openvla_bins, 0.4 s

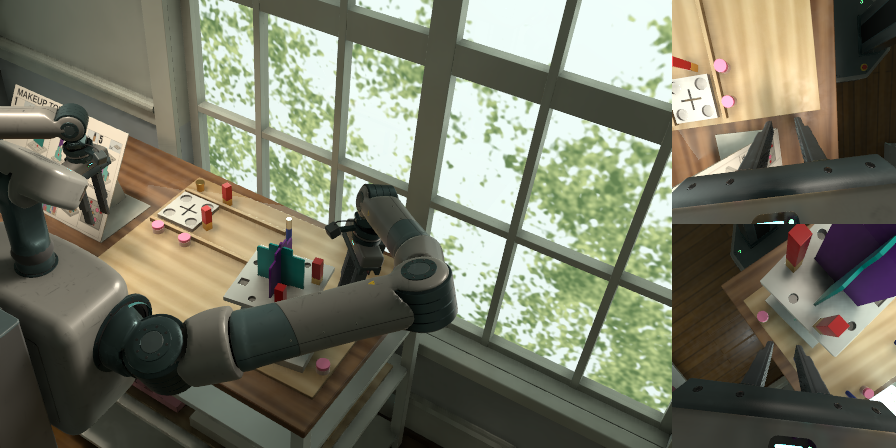R 23 155 1692, -23 77 60, -26 -64 72, 40. L -594 -25 1913, 4 80 60, -50 53 -68, 40. Base. Camera 1372, 5 -77 -64

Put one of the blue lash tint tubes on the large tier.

148 127 174 132 109 95 80 128 128 128 128 128 128 80 128 128 128
